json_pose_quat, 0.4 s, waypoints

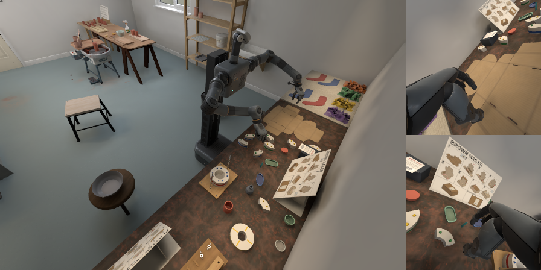R 513 -224 939, 0 0 -100, 94 -35 0, 31, tips 17 14 123, 26 78 125, 6 43 75, -13 40 67. L 515 542 907, 3 -4 -100, -90 44 -5, 31, tips 16 -14 123, 26 -78 125, 6 -44 75, -13 -40 66. Base. Camera 743 -1173 1859, -44 54 -72, 75 67 4
{"right": {"position": [0.513, -0.224, 0.939], "rotation": [0.001, -0.822, -0.570, 0.001], "gripper": 0.031, "thumb": [0.017, 0.014, 0.123], "index": [0.026, 0.078, 0.125], "middle": [0.006, 0.043, 0.075], "ring": [-0.013, 0.040, 0.067]}, "left": {"position": [0.515, 0.542, 0.907], "rotation": [0.004, -0.528, 0.849, -0.026], "gripper": 0.031, "thumb": [0.016, -0.014, 0.123], "index": [0.026, -0.078, 0.125], "middle": [0.006, -0.044, 0.075], "ring": [-0.013, -0.040, 0.066]}, "base": [0.000, 0.000, 0.000]}

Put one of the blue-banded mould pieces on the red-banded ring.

{"right": {"position": [0.513, -0.225, 0.940], "rotation": [0.001, -0.825, -0.565, 0.000], "index": [0.027, 0.079, 0.125], "middle": [0.006, 0.044, 0.074], "ring": [-0.013, 0.040, 0.066]}, "left": {"position": [0.517, 0.541, 0.907], "rotation": [0.002, -0.528, 0.849, -0.026], "thumb": [0.016, -0.013, 0.123], "index": [0.026, -0.079, 0.125], "middle": [0.006, -0.044, 0.074]}, "base": [0.000, 0.000, 0.080]}
